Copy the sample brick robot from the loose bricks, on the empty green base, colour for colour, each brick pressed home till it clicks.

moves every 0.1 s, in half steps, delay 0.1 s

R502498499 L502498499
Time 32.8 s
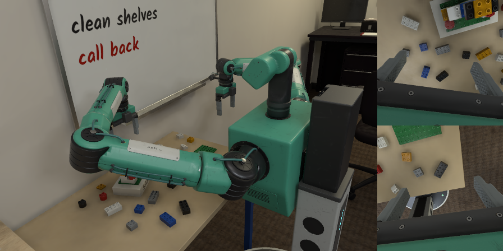C525 R536638581500600500562500578110e620598617 L427633508500600499562500578110e429589415

R502496499 L502496499
R500490497e496492501 L502490499e500492503
R500480497e496480501 L502480499e500482503
R500472497e497472500 L500472497e500474503
R502464499e497468500 L502464496e500470503
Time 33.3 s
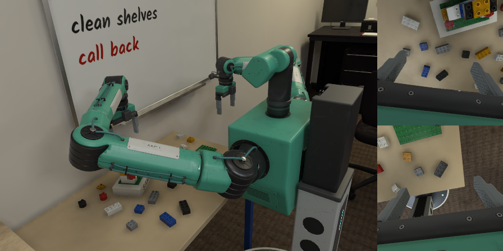C525 R536636581500600500562500578110e620596617 L427631508501600499562500578110e429587415

R502456499e496464501 L502456499e500464503
R502452499e496460501 L502452499e499460506
R503454498e496458501 L502454499e500460503
R503456498e497458500 L502454499e500460503
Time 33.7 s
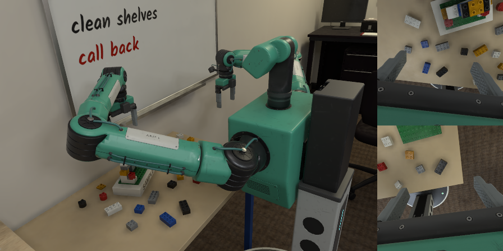C525 R536626581500600500562500578110e620585617 L427621508501600499562500578110e429577415

R500458497e496460501 L500456497e500460503
R500458497e496460501 L500458497e500460503
R502460499e497460500 L500462497e500462503
R502462499e498464501 L502464499e498464504
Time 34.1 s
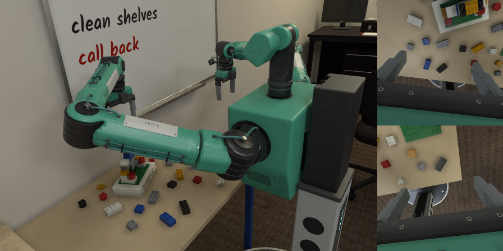C525 R536618581500600500562500578110e619579617 L427612508501600499562500578110e430570415

R502460499e497462502 L503460498e498462504
R502456499e497456500 L502454499e500458503
R502458499e497458500 L502456499e500460503
R500460497e496462501 L503460498e498462504
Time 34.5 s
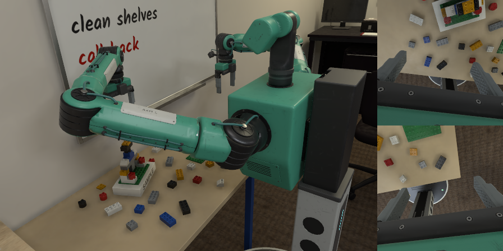C525 R536609581500600500562500578110e620570617 L427604508501600499562500578110e429562415

R500456497e496460501 L500458497e498460504
R503458498e497458500 L500458497e500460503
R503460498e498460501 L502460499e500462503
R502458499e496460501 L503458498e498462504
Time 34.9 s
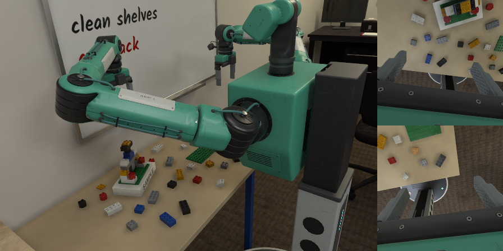C525 R536600581500600500562500578110e620561617 L427595508501600499562500578110e429553415

R500454497e496458501 L502454499e498458504
R500456497e496456501 L500456497e500458503
R502456499e497458500 L502456499e500458503
R502458499e497460500 L503458498e500460503
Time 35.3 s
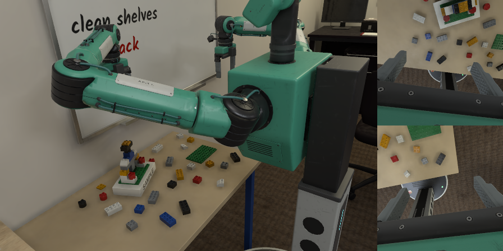C525 R536591581500600500562500578110e620552617 L427586508501600499562500578110e429544415

R502458499e496460501 L502458499e498462504
R502456496e496458501 L500456497e498460504
R502456496e496458501 L500456497e500458503
R500458497e497458500 L502458496e500460503
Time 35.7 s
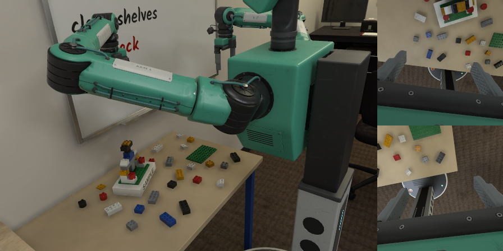C525 R536582581500600500562500578110e620543617 L427577508501600499562500578110e429535415

R502460499e497462500 L503460498e498464504
R502462499e496462501 L502460499e498464504
R502464499e497462502 L502464499e498462504
R503472498e498466501 L502472499e498466504
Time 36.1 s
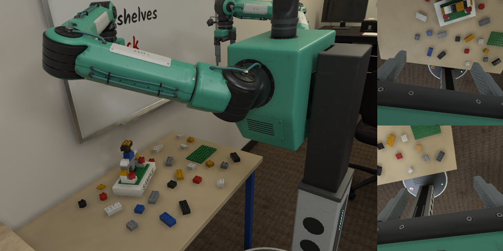C525 R536573581500600500562500578110e620534617 L427568508501600499562500578110e429526415

R502480496e498478501 L502482499e500478503
R500490497e496490501 L502490496
hold
hold
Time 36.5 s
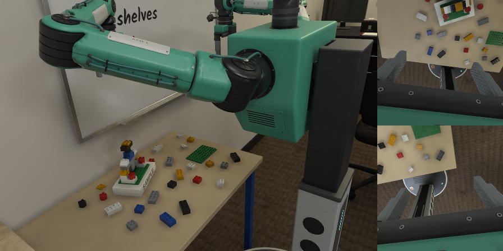C525 R536570581500600500562500578110e620529617 L427564508501600499562500578110e429520415

L502498499
hold
hold
B505498500
B516495500
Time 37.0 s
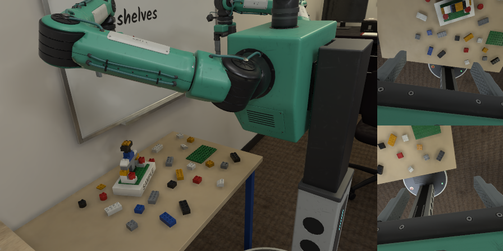C525 R536570581500600500562500578110e620529617 L427564508501600499562500578110e429521415

B529491500
B538488500
B541486500
B539487500
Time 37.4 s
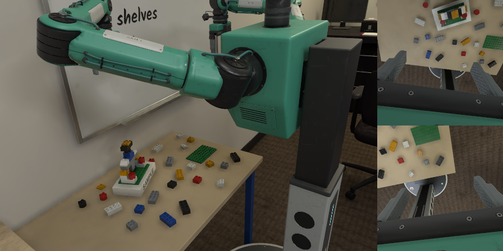C525 R529569590500600500562500578110e613529627 L420564517500600500562500578110e423521425

B531490500
B518494500
hold
hold
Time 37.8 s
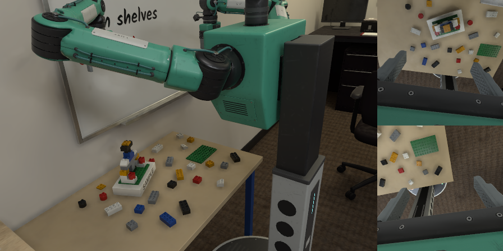C525 R521570604500600500562500578110e606529638 L412565530501600499562500578110e415520436

hold
hold
hold
hold
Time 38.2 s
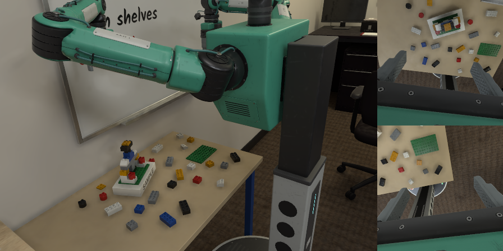C525 R522569602500600500562500578110e606529638 L413564528500600500562500578110e415520436

hold
hold
hold
hold
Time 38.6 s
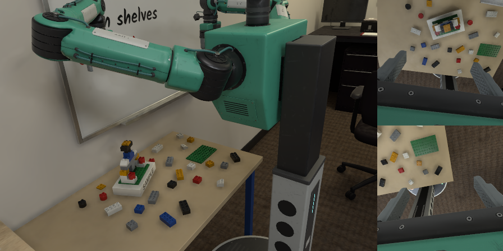C525 R522570603500600500562500578110e606529638 L413564529501600499562500578110e415520436

L498520491500516500460
L498544484500532500460
L498568471500538500460
L498580464500538500467
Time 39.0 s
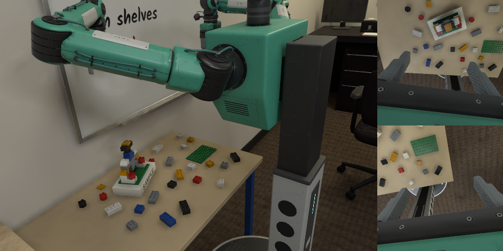C525 R522570603500600500562500578110e606529638 L412570527500600499574500568076e414526433

L498590461500538500500e493544465
L498594461501538502500e496542465
L498596461501536502500e497544467
L497598462500536500500e499544468
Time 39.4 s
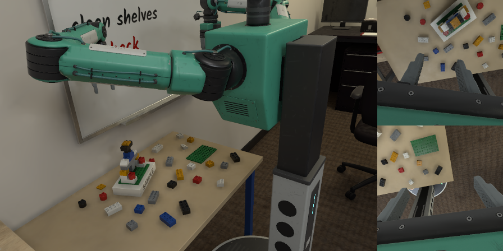C525 R522569602500600500562500578110e606529638 L412588520500600499588500547054e413533426

L497596462500538500500
L498598461500538500500
L498596461500536500500
L498596461500536500500
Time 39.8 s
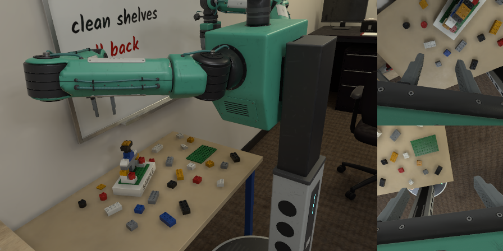C525 R522569603500600500562500578110e606529638 L411610512500600499598500520054e413543419

L498596464501538502500e504534482
L498596464501538502500e503530485
L498596464500538500500e502532486
L498596461500536500500e505536486
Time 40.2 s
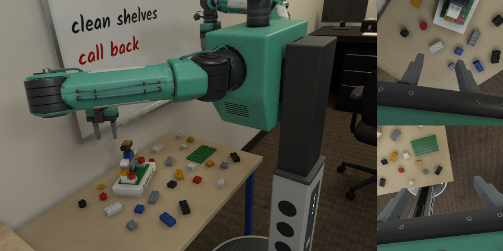C525 R522569602500600500562500578110e606529638 L410632504500600500600500492054e414551414

L498598461500536500500e504538489
L498596464501538502500e502530496
L498598464501538502500
L498596464500536500500
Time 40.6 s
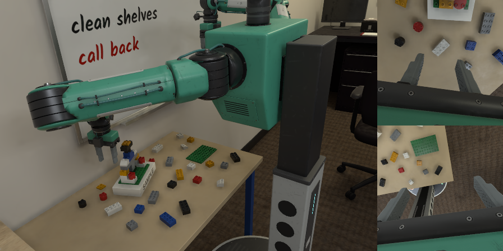C525 R522569602500600500562500578110e606529638 L409653496500600500593500464054e415558411

L498598464500536500500
L497596467501538502500
L500590470501538502500e499532516
L501578474500536500500e497524520
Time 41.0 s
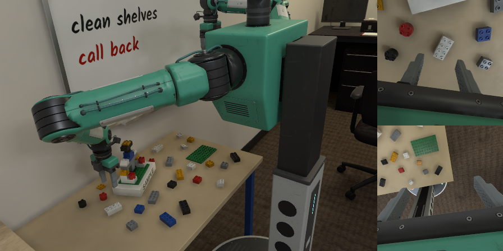C525 R522569602500600500562500578110e606529638 L409675488500600500579500439054e416566412

L499558483500530500500
L500540490501524502500
L501520494501514502500
hold
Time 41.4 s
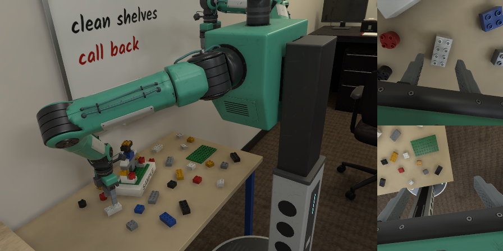C525 R521570602500600500562500578110e606529638 L408690484500600500562500421054e415571415

hold
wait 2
L502496499
hold
hold
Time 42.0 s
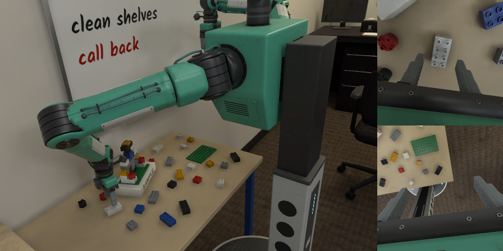C525 R522569602500600500562500578110e606529638 L408690484500600500561500421054e415571415

L503498500
hold
hold
L503516498
L503534498
